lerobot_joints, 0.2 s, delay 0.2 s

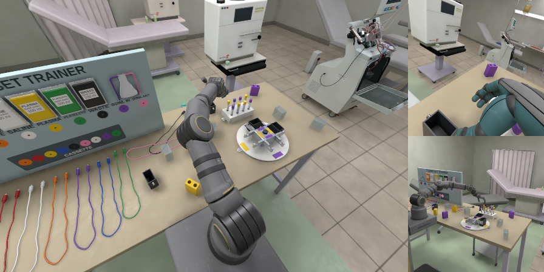R joints -6 65 -63 62 51 36 47, 648 -299 126, 45 7 -89, 15 -99 0, 48, tips 12 9 105, 18 70 105, 3 69 106. Torso joints 550. Base. Camera 9 122 672, 58 -30 -76, -46 -89 0
{"j1.pos": -6.4, "j2.pos": 65.1, "j3.pos": -63.0, "j4.pos": 62.2, "j5.pos": 50.7, "j6.pos": 36.0, "j7.pos": 46.7, "grip.pos": 59, "thumb_x.pos": 12.4, "thumb_y.pos": 9.3, "thumb_z.pos": 104.6, "index_x.pos": 18.0, "index_y.pos": 69.6, "index_z.pos": 105.2, "middle_x.pos": 3.0, "middle_y.pos": 69.4, "middle_z.pos": 105.7, "t1.pos": 550.2, "forward.pos": 0.0, "left.pos": 0.0, "turn_left.pos": 0.0}

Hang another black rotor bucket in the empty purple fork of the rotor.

{"j1.pos": -7.3, "j2.pos": 77.6, "j3.pos": -70.9, "j4.pos": 49.9, "j5.pos": 47.0, "j6.pos": 42.2, "j7.pos": 73.0, "grip.pos": 59, "thumb_x.pos": 12.4, "thumb_y.pos": 9.4, "thumb_z.pos": 104.6, "index_x.pos": 18.0, "index_y.pos": 69.8, "index_z.pos": 105.2, "middle_x.pos": 3.0, "middle_y.pos": 69.9, "middle_z.pos": 105.6, "t1.pos": 550.3, "forward.pos": 0.0, "left.pos": 0.1, "turn_left.pos": 0.0}
